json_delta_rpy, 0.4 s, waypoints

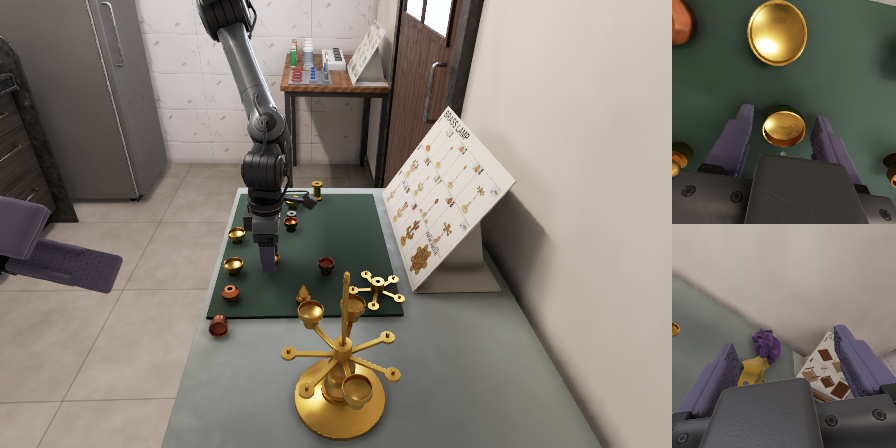R 398 -170 430, 89 42 -17, 38 -48 79, 94. L 171 283 36, 0 0 -100, -57 82 0, 58. Base. Camera 651 -263 597, -42 72 -55, 85 52 3

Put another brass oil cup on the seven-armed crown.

{"right": {"position": {"x": 0.1, "y": 0.1, "z": -0.2}, "rotation": {"roll": 0.0, "pitch": -0.1, "yaw": 0.1}}, "left": {"position": {"x": -0.6, "y": 1.0, "z": -1.4}, "rotation": {"roll": 0.0, "pitch": 0.0, "yaw": 0.2}, "grip": 0.31}, "base": {"forward": 0.0, "left": 0.3, "turn_left": 0.0}}
